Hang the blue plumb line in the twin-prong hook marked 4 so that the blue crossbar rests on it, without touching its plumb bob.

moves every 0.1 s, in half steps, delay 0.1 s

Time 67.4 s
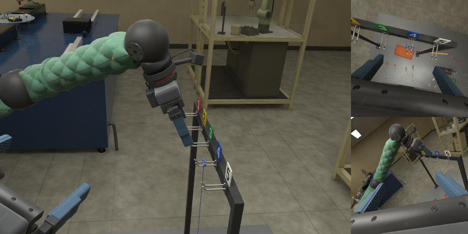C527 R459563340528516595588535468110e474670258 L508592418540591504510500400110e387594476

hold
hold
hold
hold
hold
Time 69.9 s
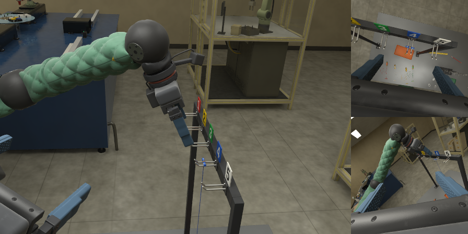C527 R460563340528516595588535468110e474670258 L508592418540591504510500400110e387594476

done
